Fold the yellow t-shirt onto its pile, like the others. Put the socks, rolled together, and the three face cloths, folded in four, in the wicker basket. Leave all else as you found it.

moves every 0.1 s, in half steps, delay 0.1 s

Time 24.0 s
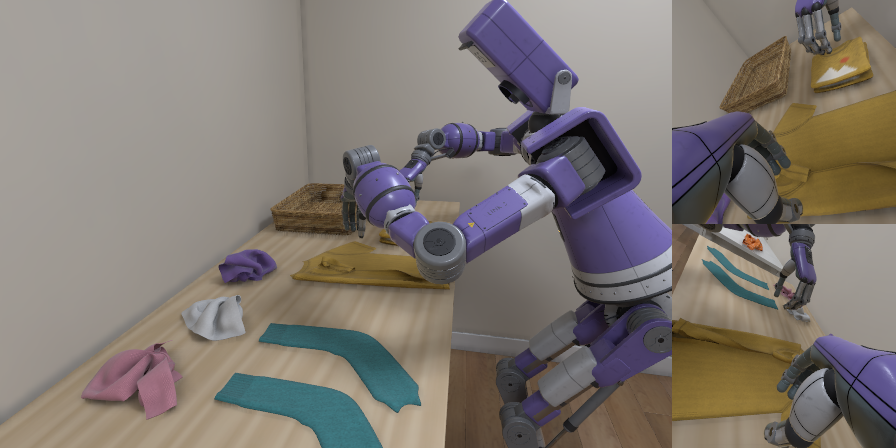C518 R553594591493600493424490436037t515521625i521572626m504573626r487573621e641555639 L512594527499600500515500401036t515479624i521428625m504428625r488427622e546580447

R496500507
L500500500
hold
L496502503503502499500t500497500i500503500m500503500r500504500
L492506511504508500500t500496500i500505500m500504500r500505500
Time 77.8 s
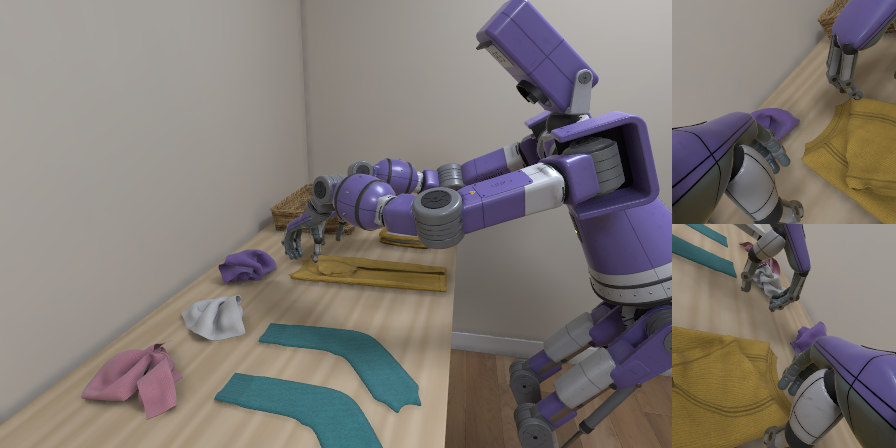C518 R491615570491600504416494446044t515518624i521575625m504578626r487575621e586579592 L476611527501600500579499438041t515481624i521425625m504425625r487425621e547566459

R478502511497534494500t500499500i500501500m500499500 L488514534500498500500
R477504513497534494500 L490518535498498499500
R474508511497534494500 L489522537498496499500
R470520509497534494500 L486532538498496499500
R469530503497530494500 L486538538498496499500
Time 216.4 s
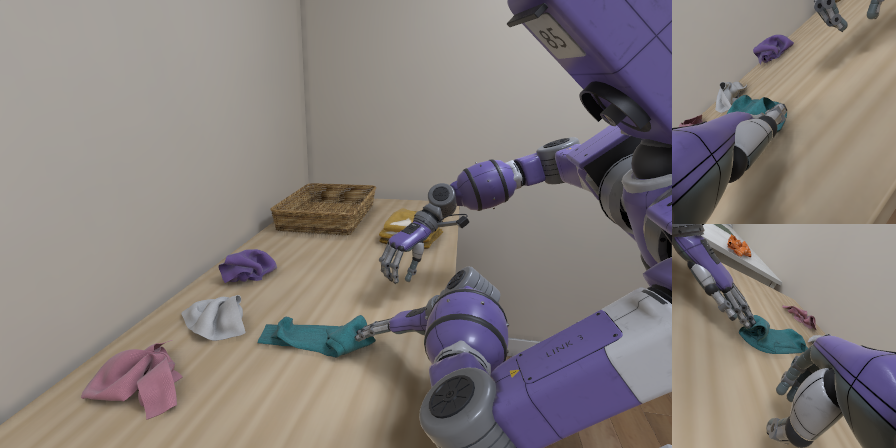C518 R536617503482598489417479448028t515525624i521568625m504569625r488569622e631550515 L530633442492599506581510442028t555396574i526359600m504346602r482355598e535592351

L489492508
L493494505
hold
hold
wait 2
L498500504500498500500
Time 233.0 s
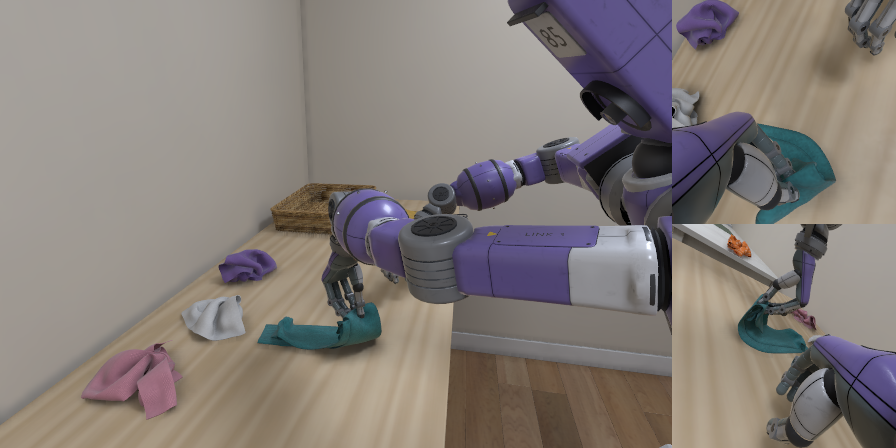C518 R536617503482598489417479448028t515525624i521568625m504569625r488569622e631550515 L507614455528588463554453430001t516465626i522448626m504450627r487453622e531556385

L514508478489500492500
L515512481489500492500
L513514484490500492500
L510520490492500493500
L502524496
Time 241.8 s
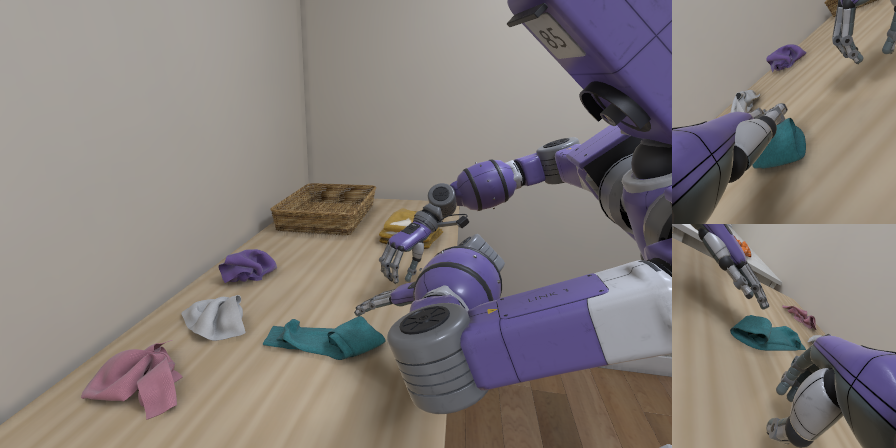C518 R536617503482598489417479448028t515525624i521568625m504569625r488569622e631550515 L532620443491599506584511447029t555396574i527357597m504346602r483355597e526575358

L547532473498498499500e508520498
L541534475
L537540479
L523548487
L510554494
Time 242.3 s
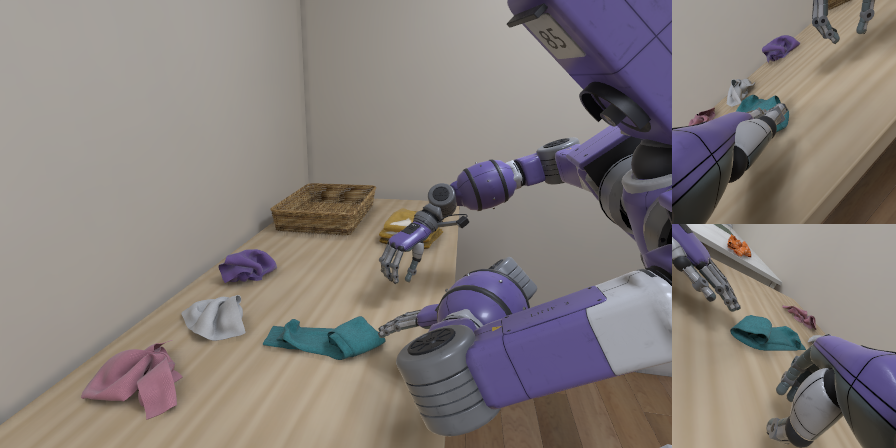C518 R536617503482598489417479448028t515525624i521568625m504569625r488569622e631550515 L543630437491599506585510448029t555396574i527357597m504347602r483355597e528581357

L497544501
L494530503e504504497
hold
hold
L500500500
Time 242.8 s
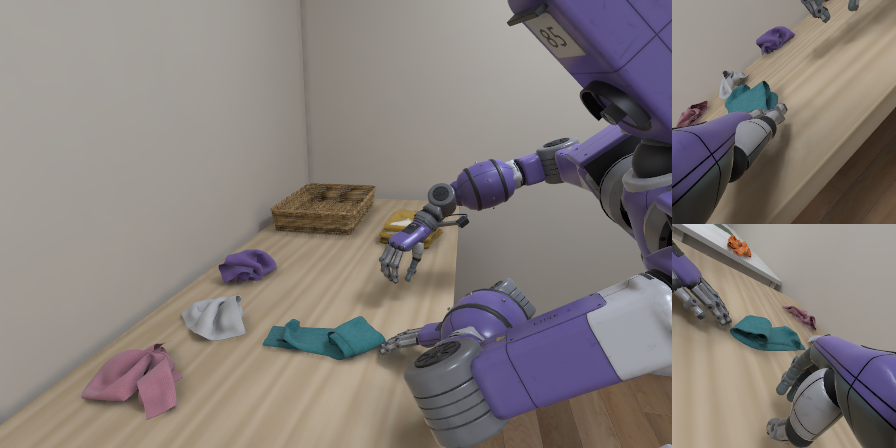C518 R536617503482598489417479448028t515525624i521568625m504569625r488569622e631550515 L543638437491599505585510448029t555396574i527357597m504347602r483355597e531585356

hold
L497500501
L494500503
L489500508
L483502511
L479500514
L477498513
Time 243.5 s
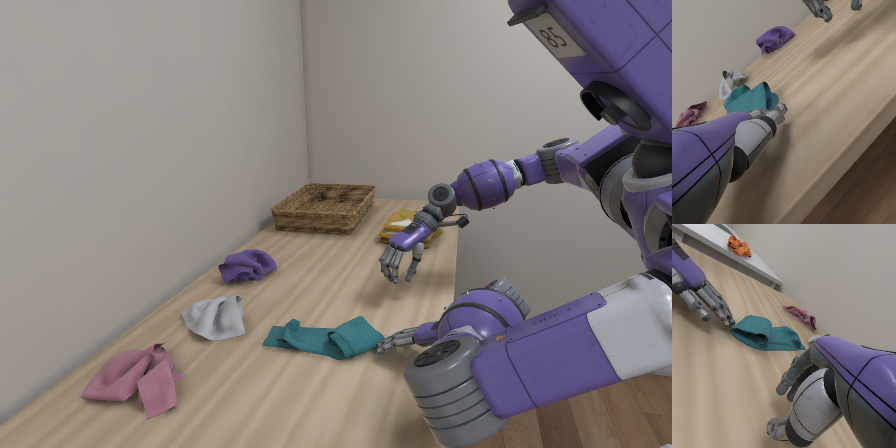C518 R536617503482598489417479448028t515525624i521568625m504569625r488569622e631550515 L541638439491599505585510448029t555396574i527357597m504347602r483355597e530585356

L477496513
L478496515
L478494515
L479492514e493488508
L480490512e493486508
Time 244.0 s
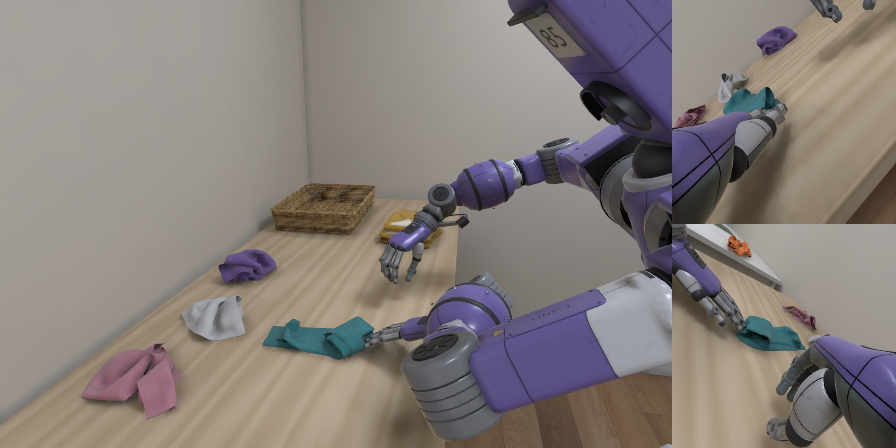C518 R536617503482598489417479448028t515525624i521568625m504569625r488569622e631550515 L535637442492600505585510448029t555396574i527357597m504347602r483355597e530583358

L480488512500498500500e495488509
L479488514502496501500
L481490514502496501500
L481490517500496500500
L481490517500494500500
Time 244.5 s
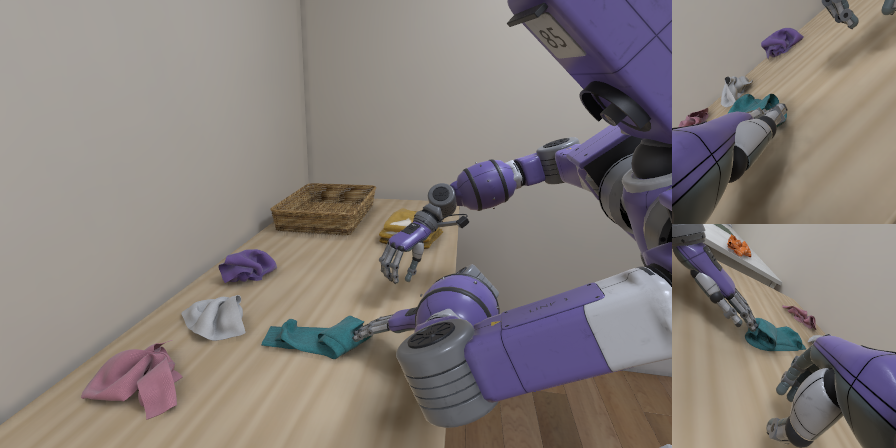C518 R536617503482598489417479448028t515525624i521568625m504569625r488569622e631550515 L530634446491599506586511450029t555396574i527357597m504347602r483355597e529580360

L480492516500492500500
L480494516500490500500
L481496517500490500500
L480496519500490500500
L481498517500490500500
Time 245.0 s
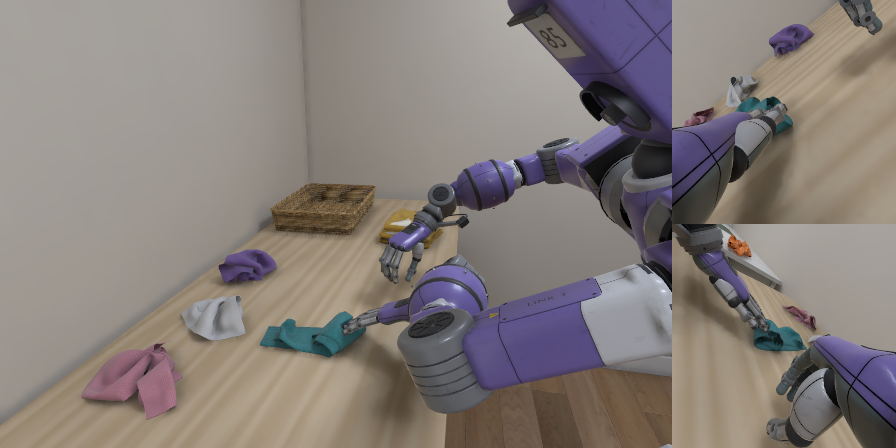C518 R536617503482598489417479448028t515525624i521568625m504569625r488569622e631550515 L525633450491599505589510456029t555396574i527357597m504347602r483355597e530580364

L483498514500492500500
L490500510502494501500
Le500494509
hold
hold
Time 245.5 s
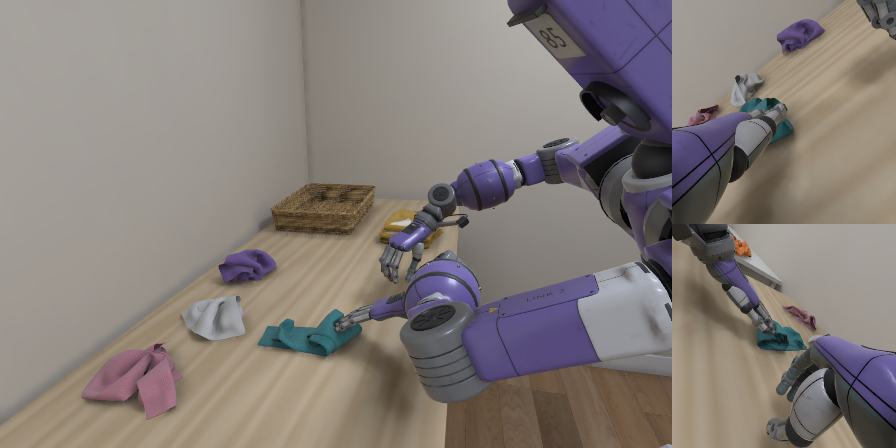C518 R536617503482598489417479448028t515525624i521568625m504569625r488569622e631550515 L521632454491599504592510462029t555396574i527357597m504347602r483355597e531579368

L500500500
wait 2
L496500503500498500500
L492498507500494500500
L489498512500492500500
L487498516500490500500e513510518
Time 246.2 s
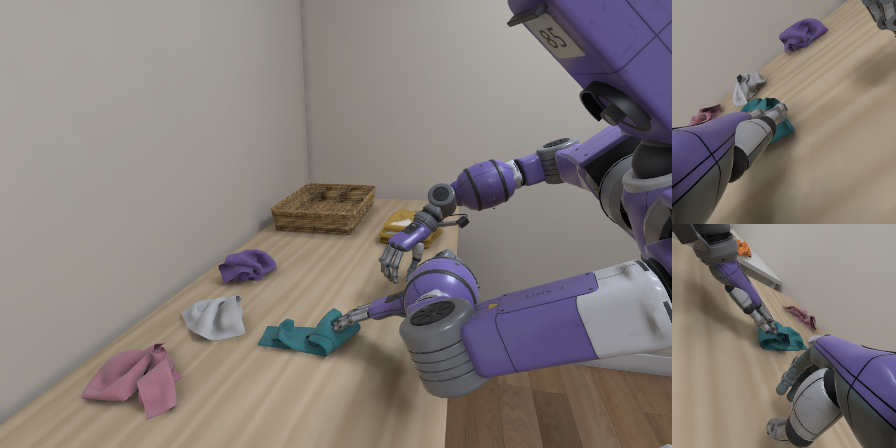C518 R536617503482598489417479448028t515525624i521568625m504569625r488569622e631550515 L520632454491599504593510464029t555396574i527357597m504347602r483355597e531579369

L485498515500490500500e517516519
L483498514499490502500e515514518
L483498511500490500500
L483500511500490500500
L482498513500492500500
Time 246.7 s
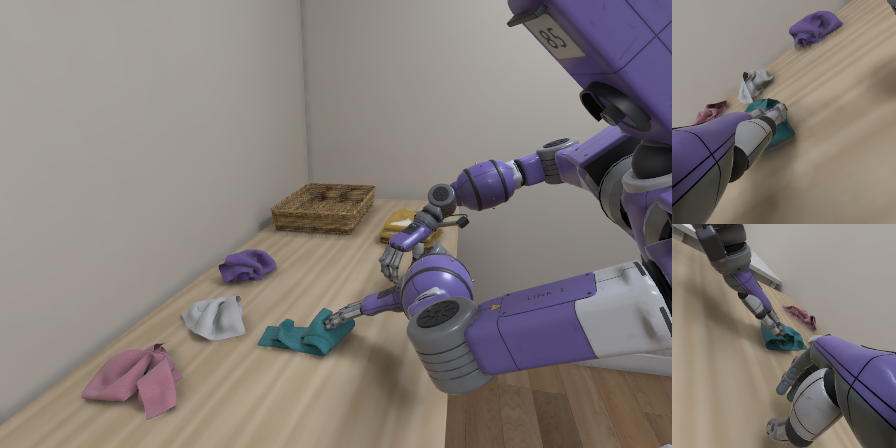C518 R536617503482598489417479448028t515525624i521568625m504569625r488569622e631550515 L516632458491600503596510473029t555396574i527357597m504347602r483355597e534581374

L483500511499492502500
L486498508500494500500
L490500506500496500500
hold
hold
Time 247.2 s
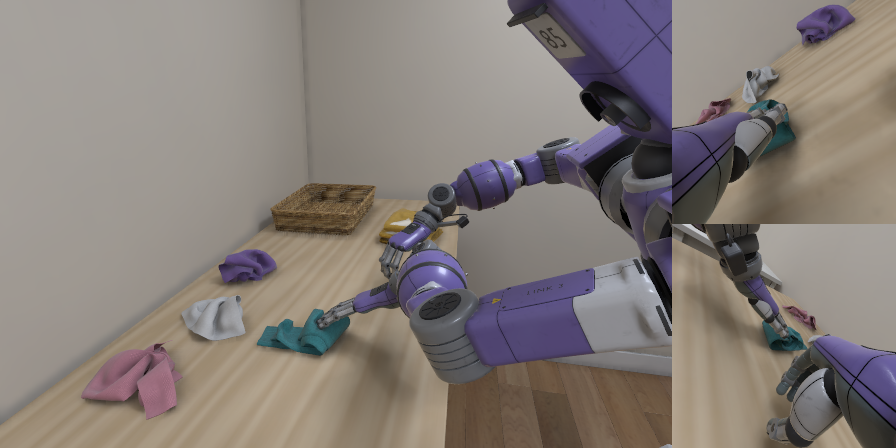C518 R536617503482598489417479448028t515525624i521568625m504569625r488569622e631550515 L512632460490600502597510478029t555396574i527357597m504347602r483355597e535580378

hold
L495498502502498501500
L491498504500496500500
L485498507500496500500
L482498508500496500500
L477498508500496500500
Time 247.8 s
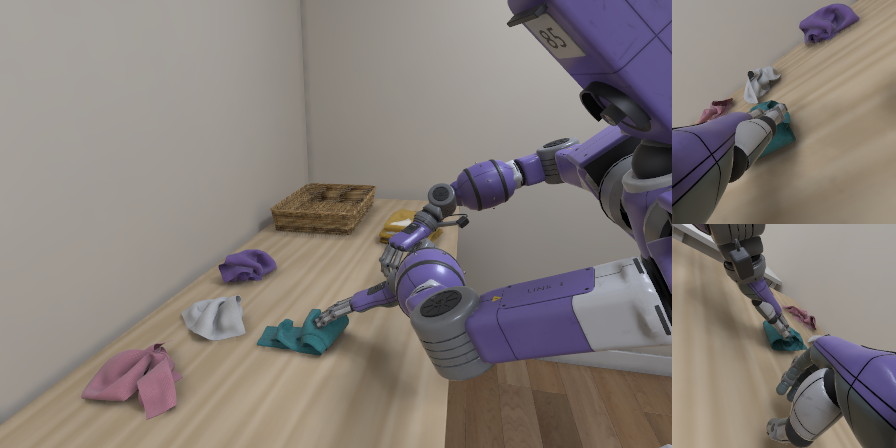C518 R536617503482598489417479448028t515525624i521568625m504569625r488569622e631550515 L511631461490599502597510480029t555396574i527357597m504347602r483355597e536580379

L477498508500496500500
L477500508
L478500506502498501500
L482500504
L487500502500498500500
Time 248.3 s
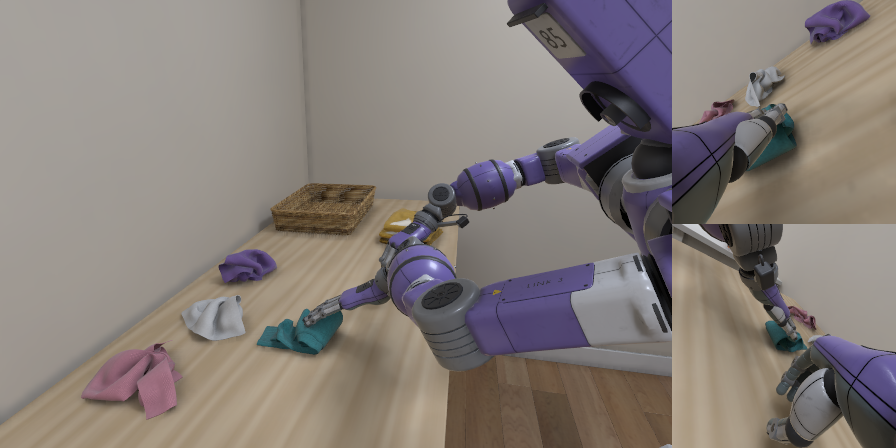C518 R536617503482598489417479448028t515525624i521568625m504569625r488569622e631550515 L505631463490599502598510483029t555396574i527357597m504347602r483355597e537579382

hold
L499500502
hold
hold
L500490500
L500476500
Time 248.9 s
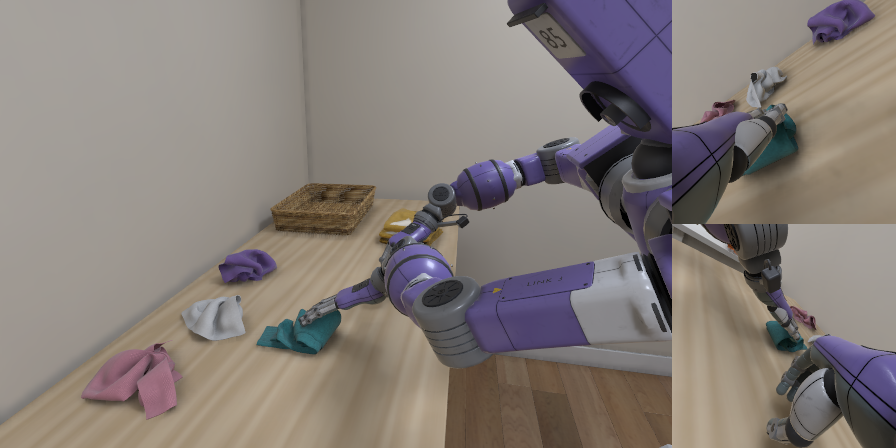C518 R536617503482598489417479448028t515525624i521568625m504569625r488569622e631550515 L503631463490599502598510484029t555396574i527357597m504347602r483355597e537578383

L503460499e486478497
L508452498
L522456494500502500500
L536466488
L546478487500504500500
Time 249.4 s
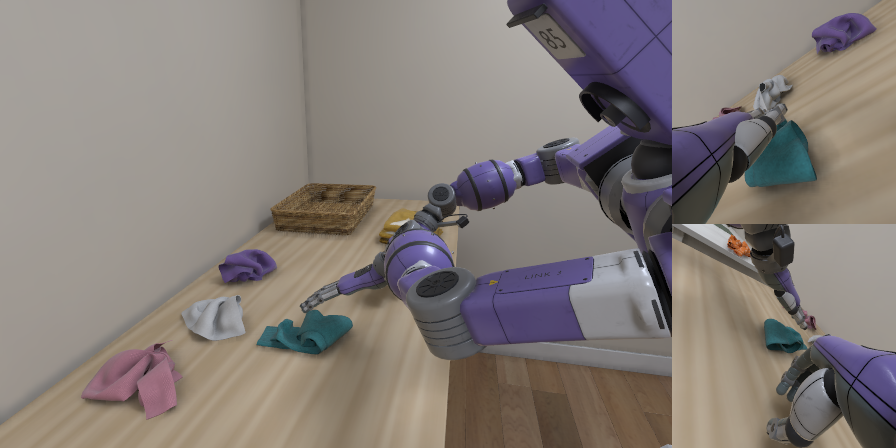C518 R536617503482598489417479448028t515525624i521568625m504569625r488569622e631550515 L505622463490599502598510483029t555396574i527357597m504347602r483355597e534574381

L549486486500506500500e491494488
L550496484e492494489
L550504484498504499500e498504492
L549516486498504499500e504516493
L546524487498504499500e505518491
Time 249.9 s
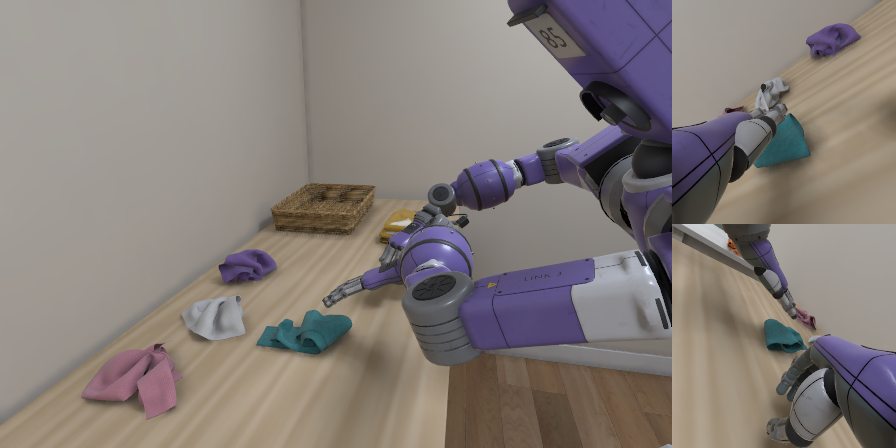C518 R536617503482598489417479448028t515525624i521568625m504569625r488569622e631550515 L518619459489599503597511480029t555396574i527357597m504347602r483355597e532574378

L536524488498504499500
L524518493
L512512495
hold
L500500500
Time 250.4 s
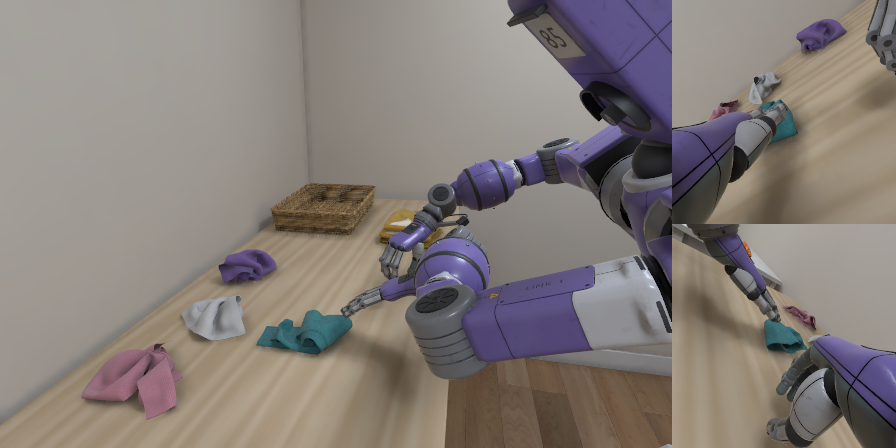C518 R536617503482598489417479448028t515525624i521568625m504569625r488569622e631550515 L526623456490599502597511477029t555396574i527357597m504347602r483355597e534578377

hold
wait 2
L506508501
L514516503
L521530507500496500500
L521540507
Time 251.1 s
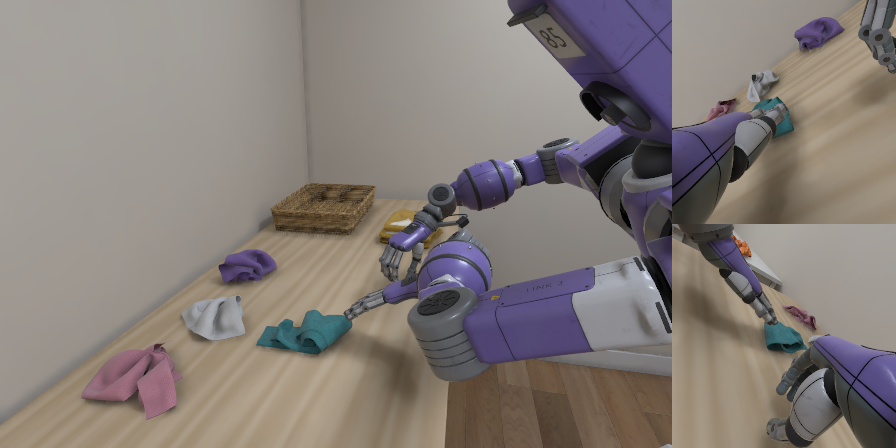C518 R536617503482598489417479448028t515525624i521568625m504569625r488569622e631550515 L528626457490599502597510477029t555396574i527357597m504347602r483355597e534579377

L515548506500496500500
L504546505502494501500
L498540504e521528503
L497528505500498500500e518524501
L498516504e512516500
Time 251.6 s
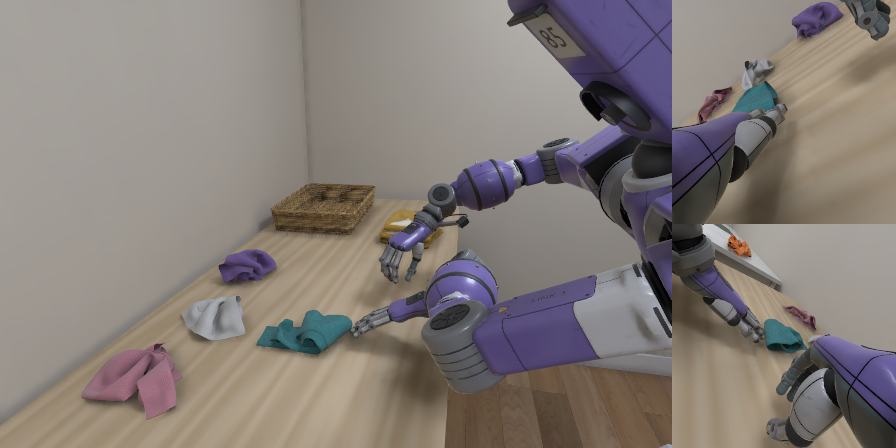C518 R536617503482598489417479448028t515525624i521568625m504569625r488569622e631550515 L530637458490599502598511481029t555396574i527357597m504347602r483355597e540586379

hold
hold
hold
L495500502
L487502502
L481502506500498500500
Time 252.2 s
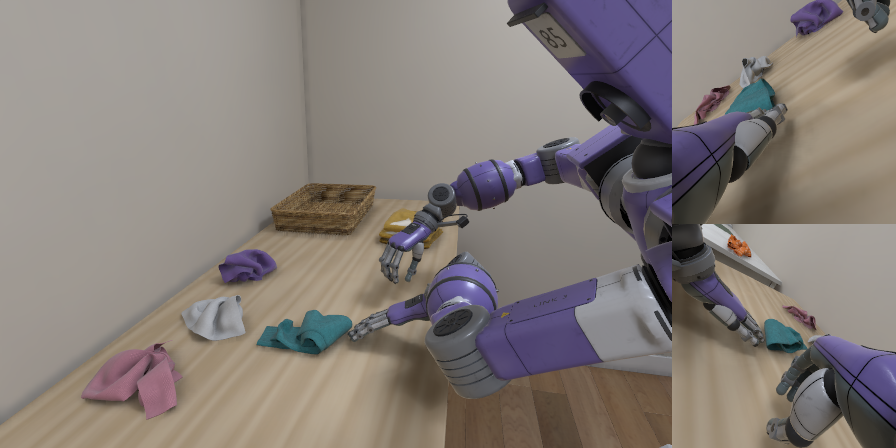C518 R536617503482598489417479448028t515525624i521568625m504569625r488569622e631550515 L529638459490599502598510482029t555396574i527357597m504347602r483355597e541588379

L477500505
L476498507500498500500
L474500506500498500500
L474500506500496500500
L474498506
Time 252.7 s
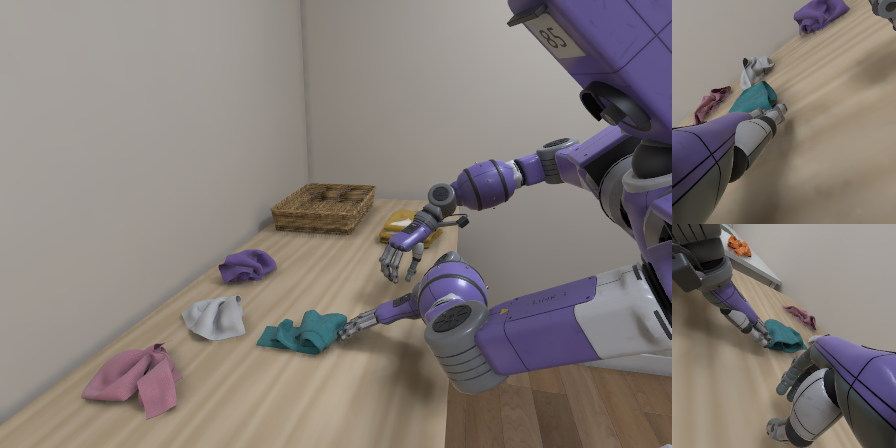C518 R536617503482598489417479448028t515525624i521568625m504569625r488569622e631550515 L523638460490599501598510484029t555396574i527357597m504347602r483355597e541586380

L474494506502498501500
L474494506
L475492504
L477492505e493484505
L477488505
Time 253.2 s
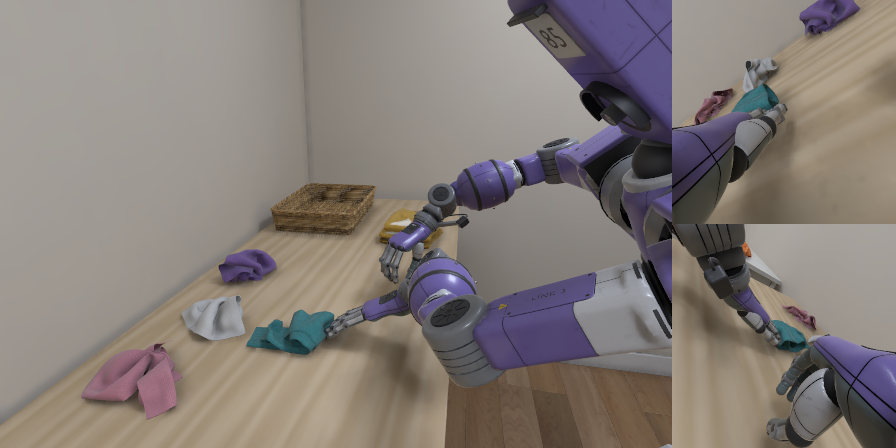C518 R536617503482598489417479448028t515525624i521568625m504569625r488569622e631550515 L516637462490599502598511485029t555396574i527357597m504347602r483355597e540585381

L477486505
L477488505
L477488504
L477488504
L477488505
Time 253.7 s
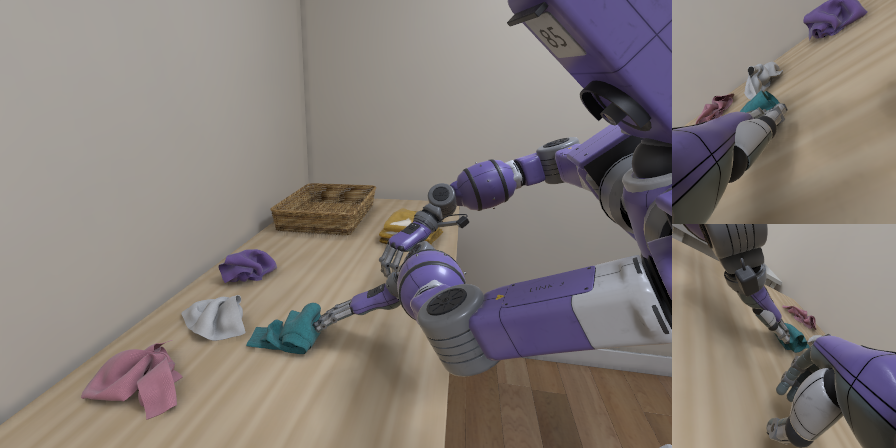C518 R536617503482598489417479448028t515525624i521568625m504569625r488569622e631550515 L510634463490599502598510485029t555396574i527357597m504347602r483355597e539581383

L477488505
L475488504
L475492504
L474494506
L472494505
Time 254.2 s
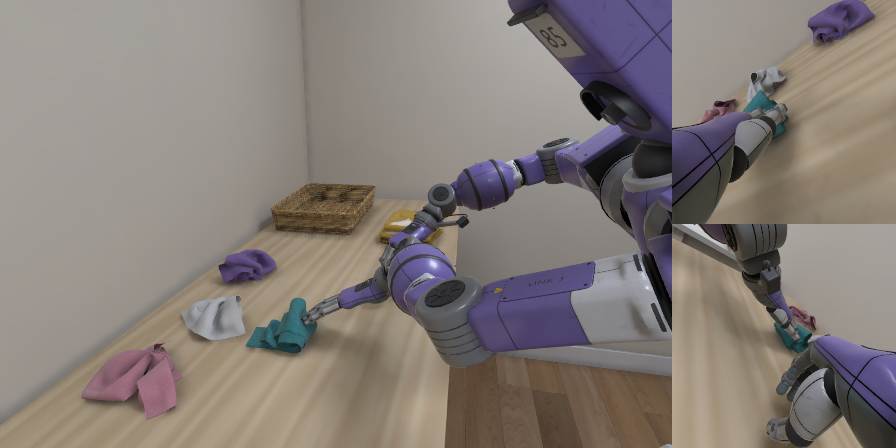C518 R536617503482598489417479448028t515525624i521568625m504569625r488569622e631550515 L504631464490599502598510485029t555396574i527357597m504347602r483355597e538579384

L475494504
L480496503
L485498503
L492500502
hold
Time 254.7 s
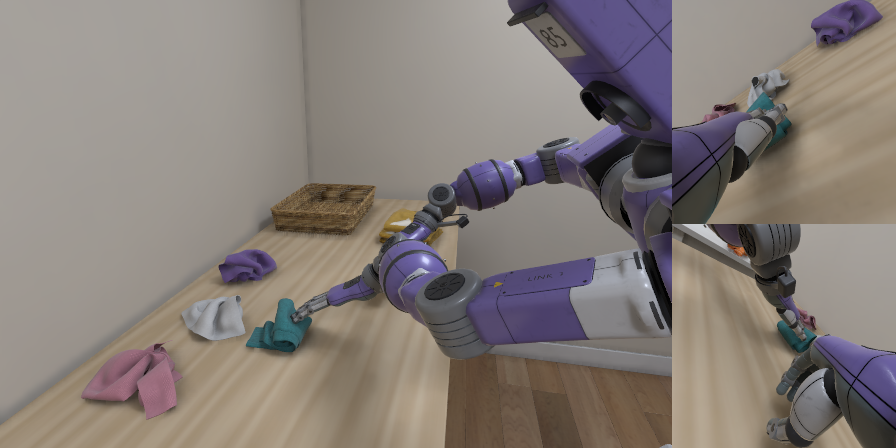C518 R536617503482598489417479448028t515525624i521568625m504569625r488569622e631550515 L498630465490599502598510485029t555396574i527357597m504347602r483355597e538577386

hold
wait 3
L495500502
L487500502501500503500
L480502503500500504500
L476502503502500505500
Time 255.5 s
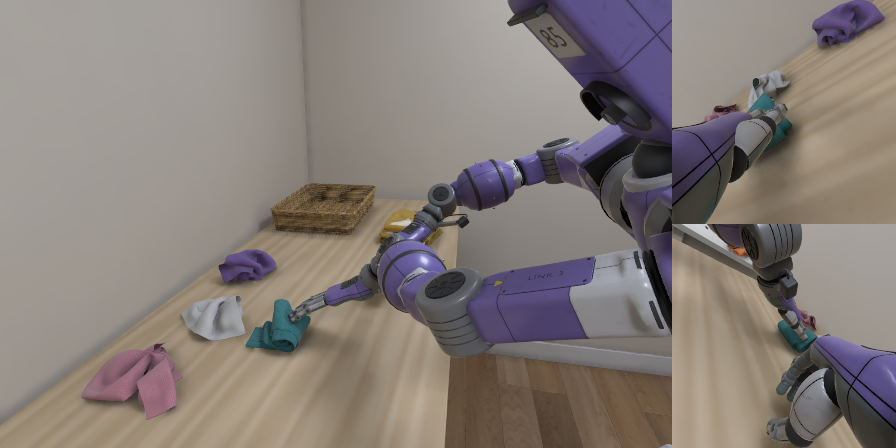C518 R536617503482598489417479448028t515525624i521568625m504569625r488569622e631550515 L497630466488599502598512485029t555396574i527357597m504347602r483355597e539577386

L474502502502500505500
L474502502501500507500
L474504502501500507500
L473504503501502507500
L474504502502502505500
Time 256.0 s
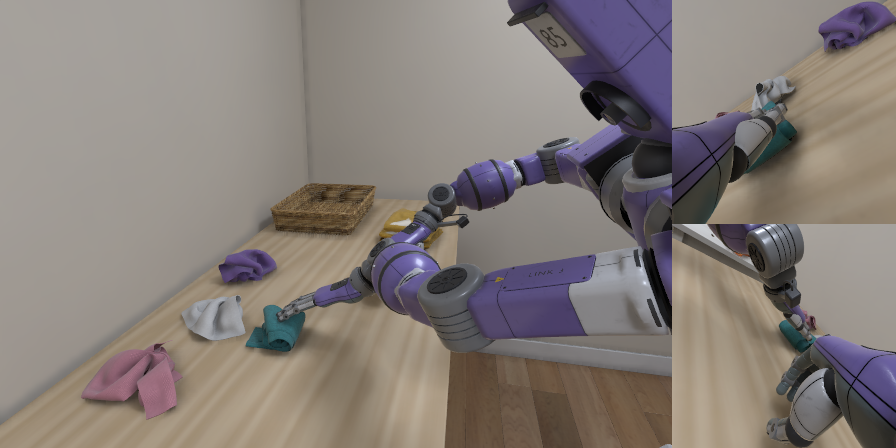C518 R536617503482598489417479448028t515525624i521568625m504569625r488569622e631550515 L490631466483599503597517485029t555396574i527357597m504347602r483355597e540576388

L474504502502502505500
L474504502502502505500
L474504502502502505500
L472506501502502505500
L472506501502502505500
